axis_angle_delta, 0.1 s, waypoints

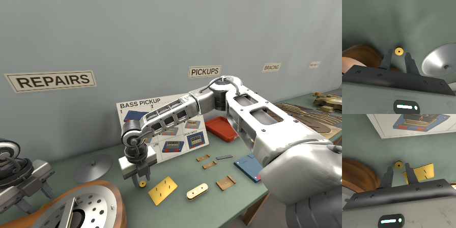R 398 -103 38, 0 -1 -100, 2 -100 1, 34. L 495 185 40, 0 0 -100, 68 -74 0, 34. Base. Camera 117 -49 440, 75 -48 -45, -54 -84 0

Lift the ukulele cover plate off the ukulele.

right position: -0.1 0.0 1.7; rotation: 0.01 0.01 1.00 1.8
left position: 0.0 0.0 2.4; rotation: 0.27 -0.66 0.70 0.1
base: 0.1 0.0 0.0
